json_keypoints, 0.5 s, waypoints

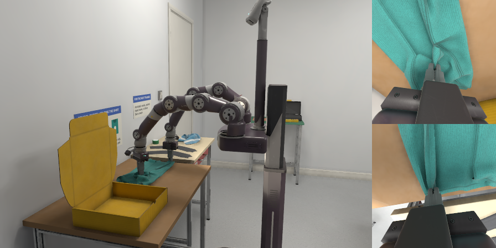R 520 -192 31, 1 0 -100, 100 0 1, 2. L 584 130 40, 1 0 -100, -81 58 -1, 5. Base. Camera -119 1541 580, 29 -94 -16, -96 -29 0
{"right": {"points": [519.2, -191.3, 150.6, 509.1, -191.6, 30.5, 531.5, -191.6, 30.7]}, "left": {"points": [582.8, 129.5, 160.2, 573.7, 137.3, 40.1, 594.2, 122.6, 40.2]}, "base": [0.0, 0.0, 0.000]}

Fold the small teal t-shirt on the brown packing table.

{"right": {"points": [519.7, -192.0, 150.9, 510.3, -191.5, 30.9, 530.3, -191.5, 30.9]}, "left": {"points": [585.1, 137.6, 160.0, 578.3, 142.9, 39.5, 600.1, 127.2, 40.6]}, "base": [0.1, 0.0, 0.000]}
